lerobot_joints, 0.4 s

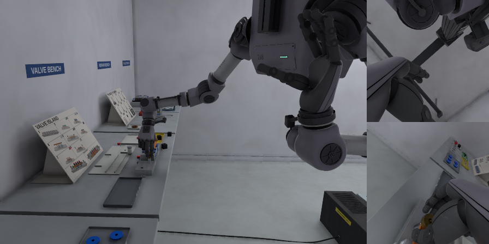R joints 11 41 64 77 -83 -97, 390 -498 83, 0 -1 -100, 26 96 -1, 33, tips 23 23 124, 23 71 125, 5 71 125, -11 40 66, -27 38 59. L joints -40 11 137 7 69 5, 243 278 573, 76 -17 62, 61 -13 -78, 96, tips 15 12 123, 26 -105 124, 5 -106 125, -16 -106 122, -40 -102 103. Torso joints 668. Base. Camera 559 716 545, -26 -94 -24, -96 27 1
{"right_j1.pos": 10.7, "right_j2.pos": 40.8, "right_j3.pos": 63.7, "right_j4.pos": 77.3, "right_j5.pos": -83.4, "right_j6.pos": -97.2, "right_grip.pos": 35, "right_thumb_x.pos": 22.6, "right_thumb_y.pos": 23.0, "right_thumb_z.pos": 124.4, "right_index_x.pos": 22.7, "right_index_y.pos": 71.3, "right_index_z.pos": 124.9, "right_middle_x.pos": 5.0, "right_middle_y.pos": 71.3, "right_middle_z.pos": 125.2, "right_ring_x.pos": -11.3, "right_ring_y.pos": 40.2, "right_ring_z.pos": 66.2, "right_little_x.pos": -27.1, "right_little_y.pos": 37.9, "right_little_z.pos": 59.1, "left_j1.pos": -40.1, "left_j2.pos": 11.3, "left_j3.pos": 137.4, "left_j4.pos": 7.3, "left_j5.pos": 68.8, "left_j6.pos": 4.6, "left_grip.pos": 100, "left_thumb_x.pos": 15.0, "left_thumb_y.pos": 12.0, "left_thumb_z.pos": 123.1, "left_index_x.pos": 25.9, "left_index_y.pos": -105.5, "left_index_z.pos": 124.4, "left_middle_x.pos": 5.0, "left_middle_y.pos": -106.2, "left_middle_z.pos": 125.3, "left_ring_x.pos": -16.1, "left_ring_y.pos": -106.3, "left_ring_z.pos": 121.7, "left_little_x.pos": -39.7, "left_little_y.pos": -102.1, "left_little_z.pos": 103.2, "t1.pos": 668.3, "forward.pos": 0.0, "left.pos": 0.0, "turn_left.pos": 0.0}

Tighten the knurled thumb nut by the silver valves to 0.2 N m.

{"right_j1.pos": 35.4, "right_j2.pos": 28.9, "right_j3.pos": 33.2, "right_j4.pos": 42.8, "right_j5.pos": -105.7, "right_j6.pos": -149.2, "right_grip.pos": 37, "right_thumb_x.pos": 9.9, "right_thumb_y.pos": 20.6, "right_thumb_z.pos": 124.1, "right_index_x.pos": 22.5, "right_index_y.pos": 71.3, "right_index_z.pos": 124.9, "right_middle_x.pos": 5.0, "right_middle_y.pos": 71.8, "right_middle_z.pos": 125.2, "right_ring_x.pos": -11.5, "right_ring_y.pos": 40.2, "right_ring_z.pos": 65.6, "right_little_x.pos": -27.4, "right_little_y.pos": 37.9, "right_little_z.pos": 58.6, "left_j1.pos": -40.3, "left_j2.pos": 11.6, "left_j3.pos": 137.5, "left_j4.pos": 7.5, "left_j5.pos": 68.9, "left_j6.pos": 4.4, "left_grip.pos": 100, "left_thumb_x.pos": 15.0, "left_thumb_y.pos": 11.9, "left_thumb_z.pos": 123.1, "left_index_x.pos": 25.9, "left_index_y.pos": -105.4, "left_index_z.pos": 124.4, "left_middle_x.pos": 5.0, "left_middle_y.pos": -106.2, "left_middle_z.pos": 125.3, "left_ring_x.pos": -16.1, "left_ring_y.pos": -106.3, "left_ring_z.pos": 121.7, "left_little_x.pos": -39.7, "left_little_y.pos": -102.0, "left_little_z.pos": 103.2, "t1.pos": 668.1, "forward.pos": 0.1, "left.pos": -0.2, "turn_left.pos": 0.1}
